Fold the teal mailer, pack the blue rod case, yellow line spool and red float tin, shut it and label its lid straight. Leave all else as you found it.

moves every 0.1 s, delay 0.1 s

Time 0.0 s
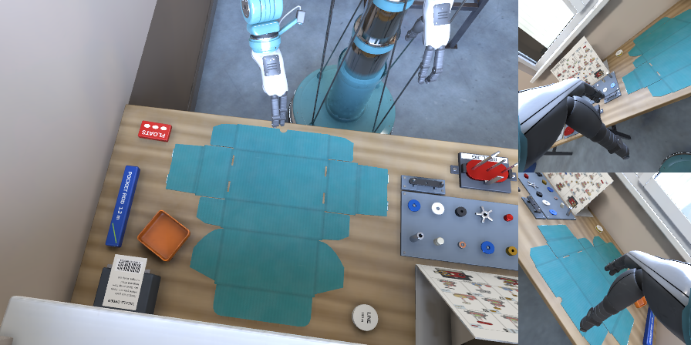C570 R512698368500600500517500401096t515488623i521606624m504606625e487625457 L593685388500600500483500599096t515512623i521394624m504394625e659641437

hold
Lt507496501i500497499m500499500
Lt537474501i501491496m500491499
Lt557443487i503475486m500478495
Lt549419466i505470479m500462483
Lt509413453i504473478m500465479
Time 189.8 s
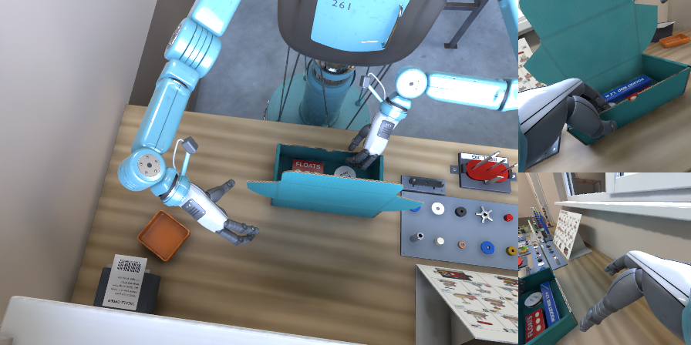C570 R494695302561574528542500409096t515488623i521603625m504606625e469664378 L563728346462593497512509599020t515471624i521436626m504435625e656675362

R510513499t500506501i500495500m500495500 Lt500495500i500507499m500505500
R510513499i500494500m500495500 Lt500496500i500506500m500505500
R510513499i500494500m500495500 Lt500496500m500505500
R510513499i500494500m500495500 Lt500495500i500499500m500505500
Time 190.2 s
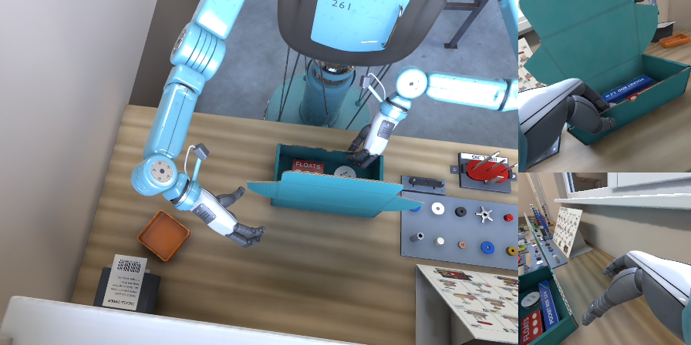C570 R499701301561574528542500409084t516496625i521592625m504598625e471667378 L563728346462593496512509599006t515464624i521444626m504443625e656675362

R509513499i500494500m500495500 Lt500495500m500505500
R509513499t499500499i500494500m500495500 Lt500495500m500505500
R509513501t499503499i500494500m500495500 Lt500495499i500505499m500502499
R505508511500501500500t500504500i500494500m500495500 L500502500t501485494i499513496m501505497
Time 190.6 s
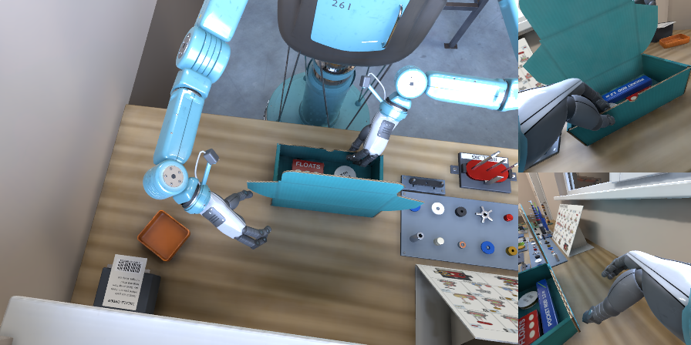C570 R503706301561574528542500409075t515498625i521584625m504592625e473670378 L563728346462593496512509599001t515460625i521443626m504446626e656675362

R499502523500503500500t500504500i500495500m500495500 L500505500t503476488i499518492m501509494
R498500532500504500500t500505500i500495500m500495500 L500507501t503473486i498518491m501510494
R504499537500506500500t500504500i500495500m500495500 L500508501t503474487i497517492m500509495
R512498536500507500500t500504500i500495500m500495500 L500509500i494515493m500508496
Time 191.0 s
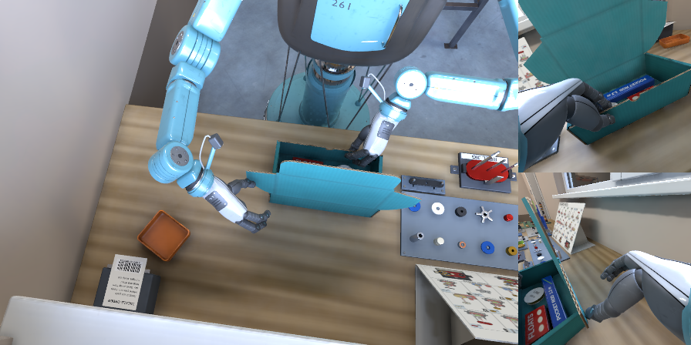C570 R503708311562575525538500407062t514505625i521578625m504585625e467681389 L563728346462592496512509599000t517460624i526448625m505447624e656675362

R519497530500508499500t501504500i500496500m500495500
R524497519500509499500t503504500i500496500m500495500 L501509499i497516492
R525497507500510499500t504504500i500496500m500495500 L501509499
R523496499500511499500t503505500i500496500m500495500e501506506
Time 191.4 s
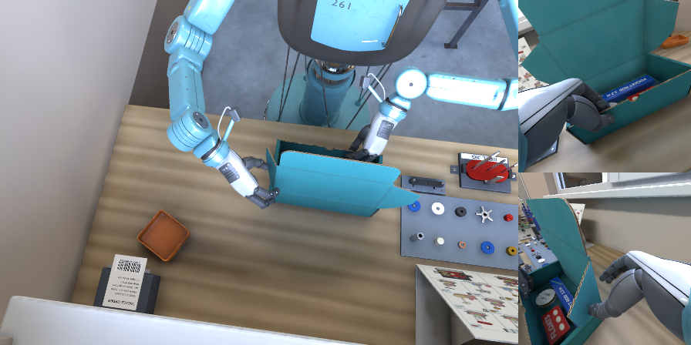C570 R511707321564575517526500403050t512510624i521572625m504579625e460691404 L562728346461592496513510599000t516459624i519447625m504447624e656675362

R521494494500511499500t503505500i500496500m500495500
R517493492500510500500t503505500i500496500m500495500
R513494492500510500500t503500500i500496500m500495500
R510494493500509500500i500496500m500495500
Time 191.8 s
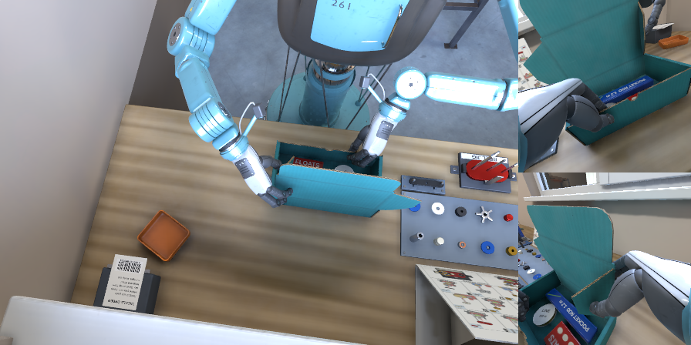C570 R518705319566575507511500401041t512514624i521567625m504573625e461693405 L562729346461592496513510599000t516458623i517447625m504446624e656675362

R507495494500508500500i500496500m500495500
R506495494500507500500i500496500m500495500
R504496495500507500500i500496500m500495500
R503496495500506500500i500495500m500495500
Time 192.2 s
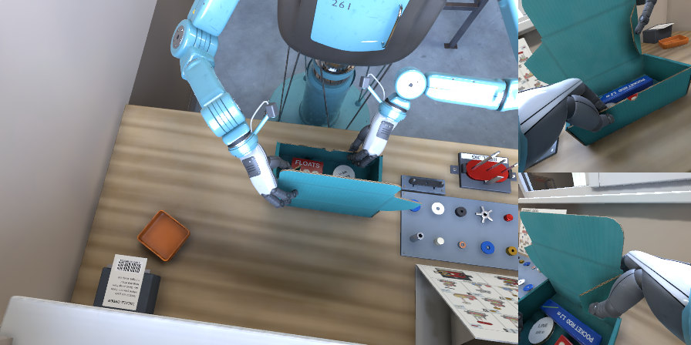C570 R521702317567574500500500400038t513512624i521562625m504566625e463694404 L562729346461592496513510599000t516458623i517447625m504446624e656676362

R502497496500505500500i500495500m500495500
R502498496500504500500i500495500m500495500
R502499497500503500500i501500500m500495500
R502500497500502500500m500495500
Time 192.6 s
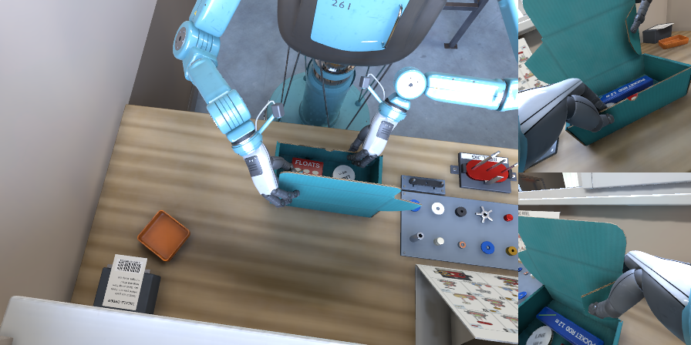C570 R522701315567574495493500400033t513511624i521558626m504561625e465695404 L562729346461592496513510599000t516458623i517447625m504446624e656676362

R502500498i500502500m500495500
Rm500495500
R501500499m500495500
Rt502513499i500494498m500498498
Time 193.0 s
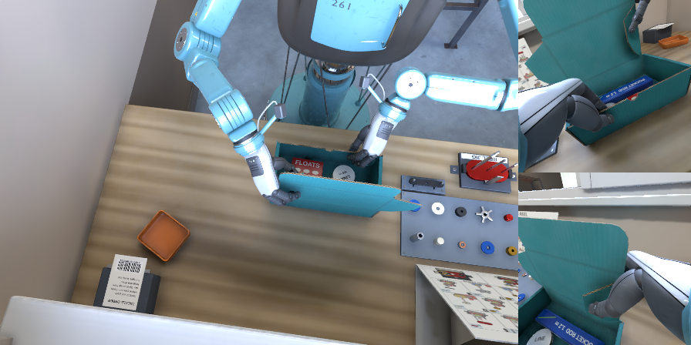C570 R522701315567574494492499400030t513512624i521559626m504555626e465695403 L562729346461592496513510599000t516458623i517447625m504446624e656676362

R502501499t503524497i499488496m500495497
Rt504532493i499483493m500492495
Rt502524494i499486493m500491495
Rt500512497i499488496m501490496
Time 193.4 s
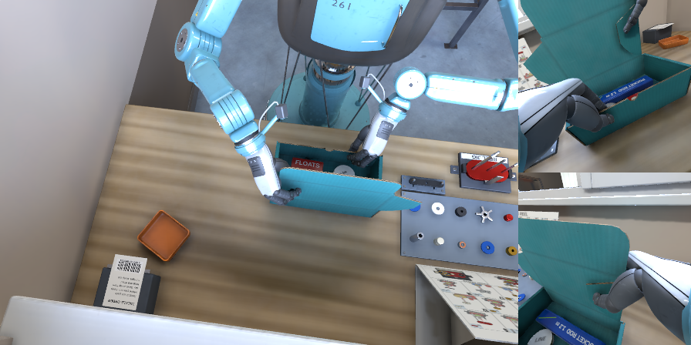C570 R523701314567574494492500400004t516530622i521550623m504550623e466695403 L562729346461592496513510599000t516458623i517447625m504446624e656676362

Rt500509498i499490497m501492497
Rt500510498i500489497m500491498
Rt500514496i500488496m500491497
Rt500516496i500488496m501491497
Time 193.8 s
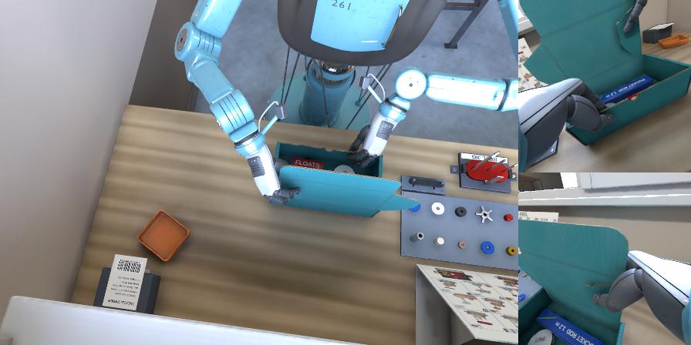C570 R523701314567574494492499400004t515528623i520547623m504547624e466695403 L562729346461592496513510599000t516458623i517447625m504446624e656676362

R500501500
Rt500520494m498495497
Rt501524493i501490495m498494497 L500500499500500500500
hold
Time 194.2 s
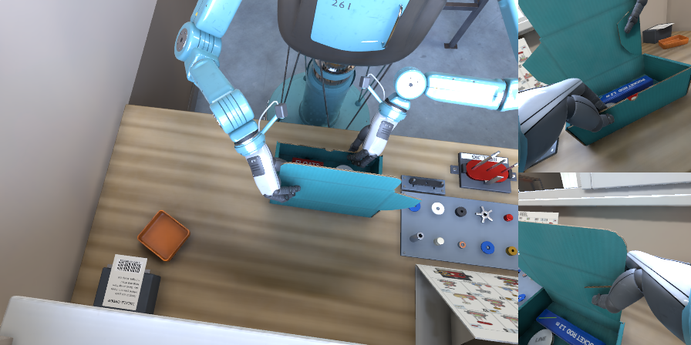C570 R523701315567574494492499400004t514526624i518545623m506545624e465695403 L562729346461592496513510599000t516458623i517447625m504446624e656676362

Ri500488494m500493496
Rt500522493
L500500500500500500500
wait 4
R500501502t500512497i498493497m499496498 Lt501486495i502511496m500505498
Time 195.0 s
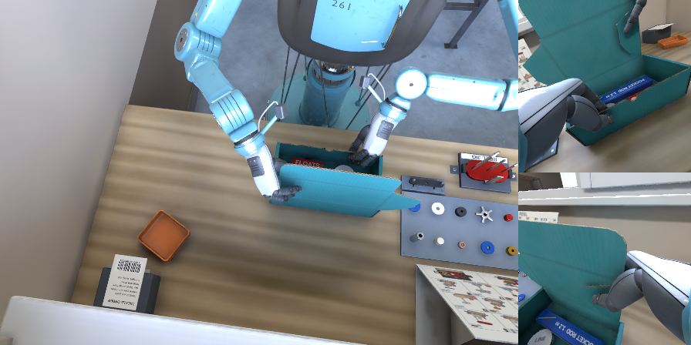C570 R523701314567574494492500400004t515527624i522546624m506546625e465695403 L562728346461592496513510599000t515458623i517446625m504446625e656676362

R499500504t500501500i500499500m500499500 Lt500499500i500501500m500501500
R498500505t500499500i500501500m500501500 Lt500501500i500499500m500499500
R497500506t500499499i501502500m500501499 Lt500501500i499499500m500498500
R497499506t500499499m501502499 L501499500501499500500t500501499i499498499m500498499
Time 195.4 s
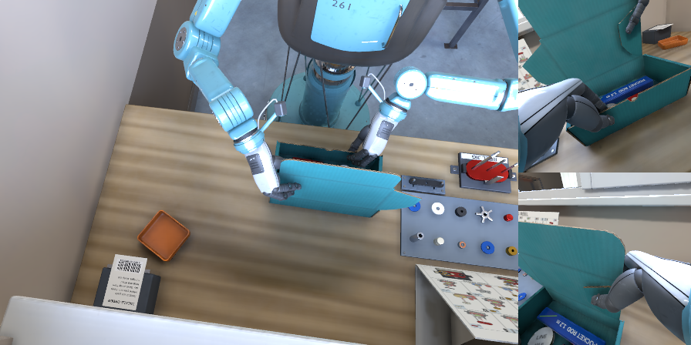C570 R522701316566574494492500400007t515525624i522546624m506547625e465695404 L562728346461592496513510599001t515461624i517445625m504445625e656675362

R497498505t500498500i501506501m501503500 L502495500501499499500t500502500i499497500m500497500
R497495503t500495500i502517501m501512501 L503482499501500499500t500509500i500492500m500492500
R495491500i501522500m499516501 L506470497501502498500t500517500i501487500m500487500
R493484499t501499500i499521496 L516462490502505496500t500518500i503485500m500484500
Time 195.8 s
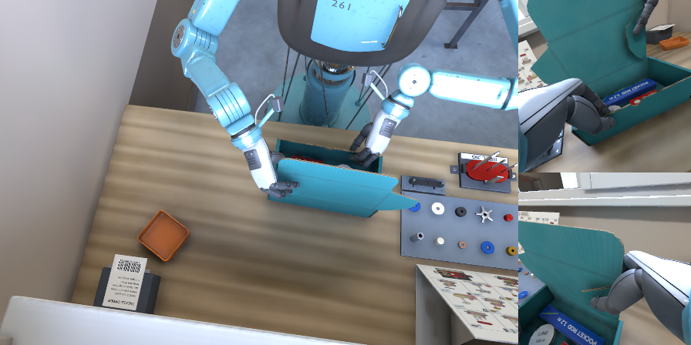C570 R521700318567574494492500400020t514520624i523555626m507555625e463695406 L563723346462593497513508599012t515466624i516439625m504439625e657674362

R491478499i498509499m498507500 L526459484503507494500t500518500i502482500m500483500e528456500
R488472500t501502500i499500501 L532457481504508495500t500517501i503481501m500482501e535452508
R482469501501500502500t501503500i499496502m499501500 L534457481504508498500t500518500i502481500m500482500e537455517
R469468502501500506500 L535458480505509500500t500518500i502483500m500483500e538462525
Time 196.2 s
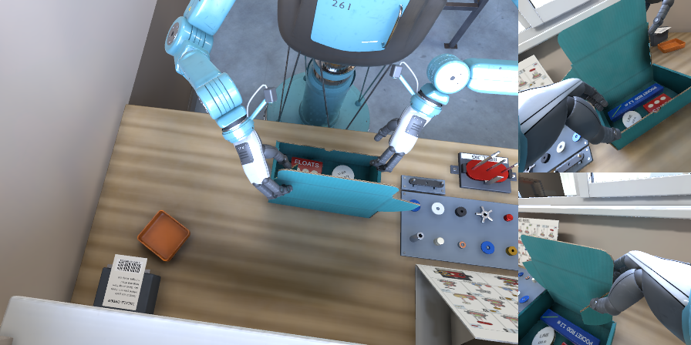C570 R516690318566575494492500400032t515520624i522568625m505565625e461691404 L574706340469595504523503597058t515489625i519416626m504417625e667658362

R461474507501500510500t500503500 L535459478505509502500t500515500i501483499m500483500
R471495522502500509500t500504500 L534460475506509504500t500514498i501487499m500486500
R488519537503499507500t500504500 L532464471506510506500
R498532544503499505500t500505500 L525475463506511508500t500505499
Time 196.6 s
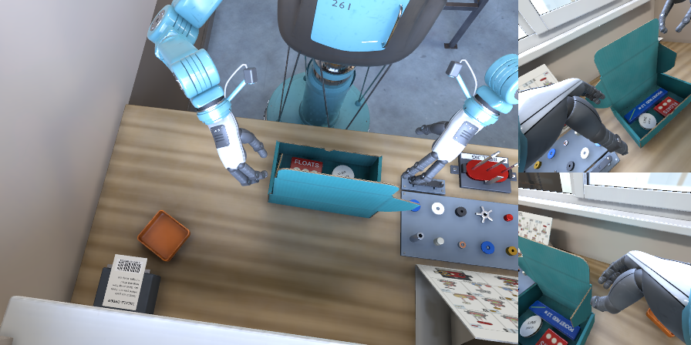C570 R504684324557582496492501400027t515523624i521566625m505565625e453684405 L589689331466593516536497593096t515509624i521395624m504396625e681645373

R501534545502500505500 L515488455506511510500
R507535544502500505500 L501508452506511510500
R513535542502500505500 L490523452505511511500
R523534534501500505500 L487527451505510511500
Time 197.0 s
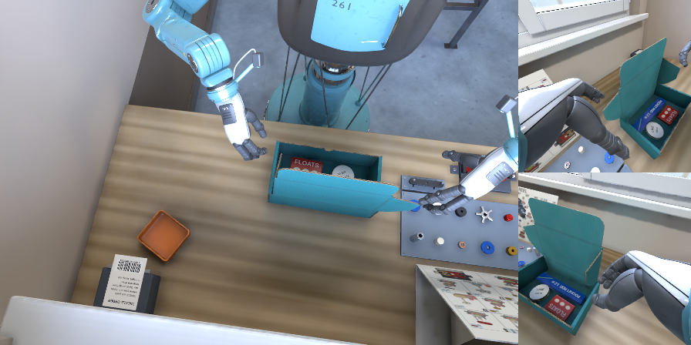C570 R504696340552586498491502400023t516527624i521566625m505565625e447688422 L594685315459587528549495587096t515512623i521394624m504394625e679645372

R531532525499500505500 L490522451504509510500
R540530514498501506500 L495514457503508509500
R546529506496502506500 L500507465503507508500
R548529500494503507500 L502502478502504505500
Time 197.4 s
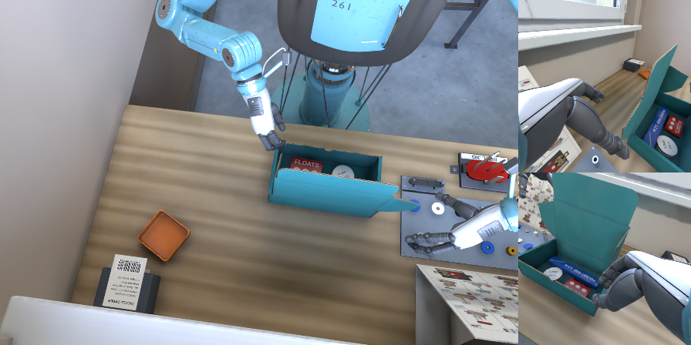C570 R519712352544590496490500401022t516528624i521566625m505565625e452696429 L589693294450576541562499578096t515512623i521394624m504394625e662655358

R545531497493503507500 L501501491500501502500
R530530498495502505500
R512528499
R501519500
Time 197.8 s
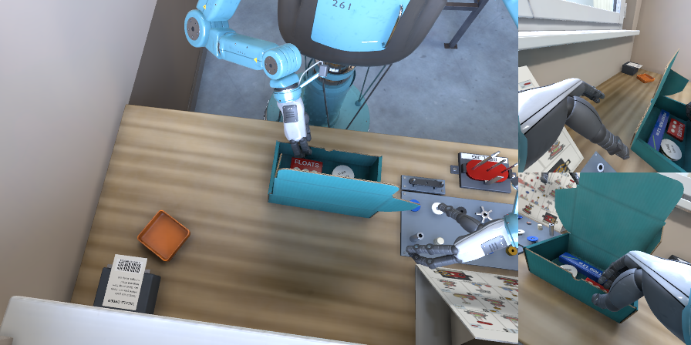C570 R534724351536592487487492401022t516528624i521566625m505565625e468707428 L589694291448574543564500577096t515512623i521394624m504394625e655657355

R499508500
hold
hold
hold
hold
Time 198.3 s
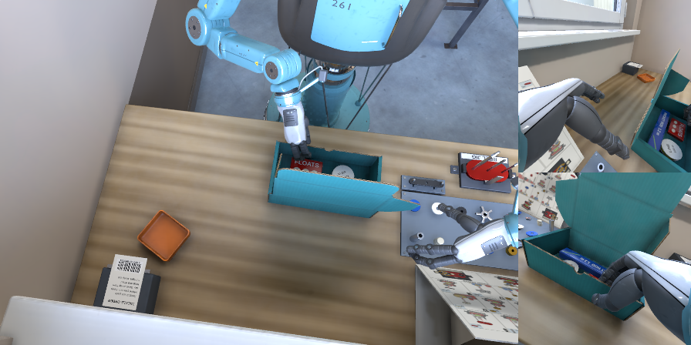C570 R534728351536592487487492401022t516528624i521566625m505565625e469708430 L589694291449574542564500577096t515512623i521394624m504394625e655657355

hold
L500500501
hold
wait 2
R499500500500501500500t500503500i500496500m500495500 L495506500t500491501i500504501m500505500
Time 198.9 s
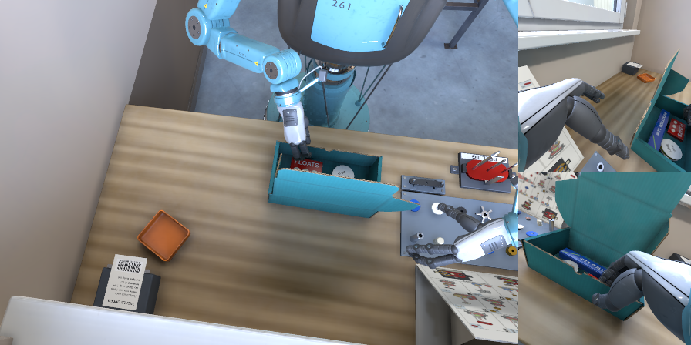C570 R534728351536592487487491401022t516528624i521566625m505565625e468708430 L589694291449575542564500577096t515512623i521394624m504394625e655657355

L491511500500501500500e493502497
R499500500500502500500t500504500i500495500m500495500 L488514500t500492501i500505501m500505500
Rt499503500i500495500m500495500 L489513500t500494500i500506500m500505500
Rt499503500i500495500m500495500 L489513500t500494500m500505500
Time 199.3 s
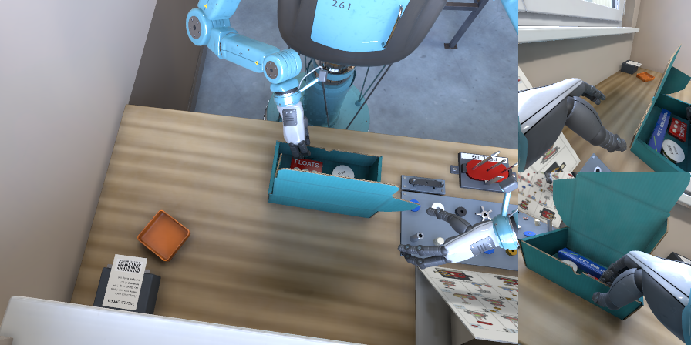C570 R533728351536592487485491402014t516531624i521561625m505560626e469708430 L586698291449574543564500576088t515503624i521400626m504400625e653658354

Rt500503500i500495500m500495500 L489513500500501500500t500495500i500504500m500505500
Rt500504500i500495500m500494500 L489513500t500494500i500505500m500505500
Rt500504500i500495500 L489514500t500493500m500505500
Rt500504500i500495499m500500499 L489514500t500494500i500504500m500505500
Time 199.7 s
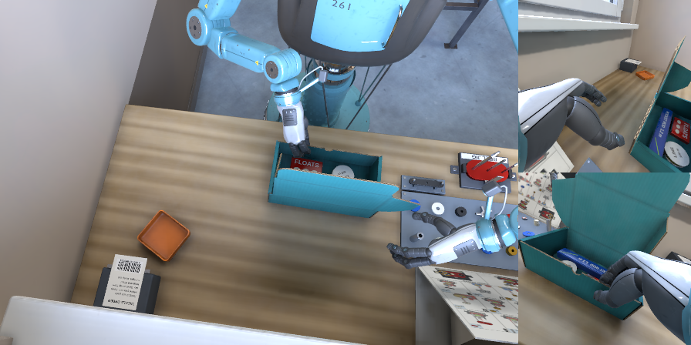C570 R533728351536592486485491402004t515535624i521555626m505554626e469708430 L581704291449574544565500576074t515495624i521407626m504406625e649661353

R500501501t500504500 L490513503t500495500i500504500m500505500
R500504501t500500499i500499499m500498499 L500507515500499500500t500495500i500504500m500505500
R500506501t501510496i499492497m500494498 L509502530500497500500t500496500i500504500m500505500
R500508500t502520492i499485494m500491497 L510499539500494500500t500496500i500504500m500505500e552494524
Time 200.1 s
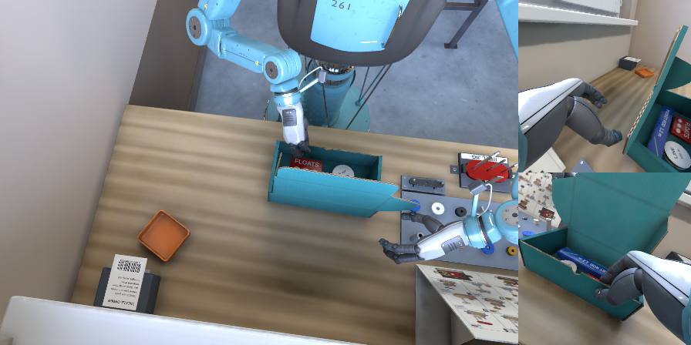C570 R533728351536592486485491402001t515537624i521553625m505553625e469708431 L578708293449574543565500576063t515490624i521412625m504412625e649663354

R500508500t503526488i498481491m500490495 L503499542500493500500t500496500i500505500m500505500e545490523
Ri498483492 L493498536501492500500t501497500i500505500m500505500e531489518
R500507501m501493496 L485497528501491501500t502497500i500505500m500505500e517490510
L479497517500490501500i500505500m500505500e507487502
